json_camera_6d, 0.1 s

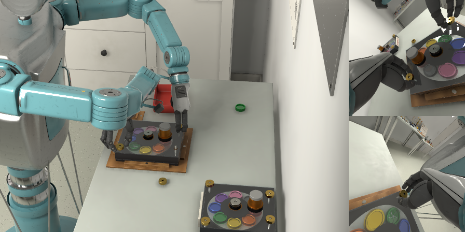R -168 89 1790, 1 82 57, -89 26 -37, 26, tips 16 26 124, 24 67 125, 6 67 125. L 17 31 1876, 2 81 58, -20 -56 80, 17, tips 15 -30 124, 23 -63 125, 7 -63 125. Base. Camera 1150, -1 -82 -57
{"right": {"position": [-0.168, 0.089, 1.790], "rotation": [0.450, 0.506, -0.736, -0.893, 0.260, -0.367], "gripper": 0.026, "thumb": [0.016, 0.026, 0.124], "index": [0.024, 0.067, 0.125], "middle": [0.006, 0.067, 0.125]}, "left": {"position": [0.017, 0.031, 1.876], "rotation": [-0.979, 0.133, -0.157, -0.205, -0.564, 0.800], "gripper": 0.017, "thumb": [0.015, -0.030, 0.124], "index": [0.023, -0.063, 0.125], "middle": [0.007, -0.063, 0.125]}, "base": [0.000, 0.000, 0.000]}

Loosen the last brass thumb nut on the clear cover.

{"right": {"position": [-0.168, 0.089, 1.790], "rotation": [0.177, 0.559, -0.810, -0.984, 0.106, -0.143], "gripper": 0.027, "thumb": [0.015, 0.026, 0.125], "index": [0.024, 0.067, 0.125], "middle": [0.006, 0.068, 0.125]}, "left": {"position": [0.017, 0.031, 1.876], "rotation": [-0.880, 0.282, -0.381, -0.474, -0.500, 0.725], "gripper": 0.002, "thumb": [0.016, -0.044, 0.120], "index": [0.022, -0.058, 0.124], "middle": [0.006, -0.057, 0.123]}, "base": [0.000, 0.000, 0.000]}
